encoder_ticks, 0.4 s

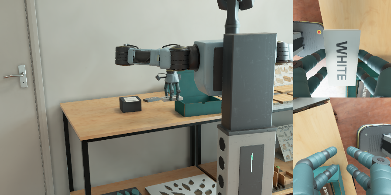R joints 73 64 -74 120 84 -94 -122, 413 -238 141, 0 0 -100, -100 7 0, 15, tips 19 -16 131, 19 16 131, -19 16 131, -19 -16 131. L joints 93 56 -98 123 -92 84 71, 393 179 131, 0 0 -100, 100 7 0, 49, tips 18 32 130, 19 -33 131, -19 -33 131, -19 32 131. Torso joints 690. Base. Camera -1297 643 545, 96 -18 -23, -19 -98 -3
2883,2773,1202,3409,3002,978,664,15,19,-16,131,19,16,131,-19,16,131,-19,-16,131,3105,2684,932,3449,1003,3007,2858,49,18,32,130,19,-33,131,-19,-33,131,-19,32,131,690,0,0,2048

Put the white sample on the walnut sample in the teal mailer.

2882,2772,1202,3406,3001,979,663,16,19,-16,132,19,16,131,-19,17,132,-19,-16,131,3101,2630,937,3410,1006,3006,2872,34,18,11,125,19,0,120,-19,0,120,-19,1,120,690,0,0,2048
